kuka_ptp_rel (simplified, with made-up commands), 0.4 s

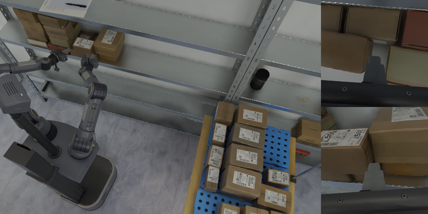R joints -15 47 20 91 43 -32 118, 661 73 1139, 89 32 -33, 32 -95 -6, 0. L joints 53 37 62 108 33 -28 -76, 635 264 1139, 94 -8 -33, 6 100 -7, 0. Torso joints 578. Base. Camera -283 -817 2583, 45 17 -87, 39 -92 2

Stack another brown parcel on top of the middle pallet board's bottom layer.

R: PTP_REL {A1 -0.03, A2 1.57, A3 -0.76, A4 -3.52, A5 0.94, A6 2.00, A7 -1.66}
R: GRIP(0.3)
L: PTP_REL {A1 -3.03, A2 1.25, A3 -2.50, A4 -3.46, A5 1.11, A6 1.07, A7 -1.45}
L: GRIP(0.4)
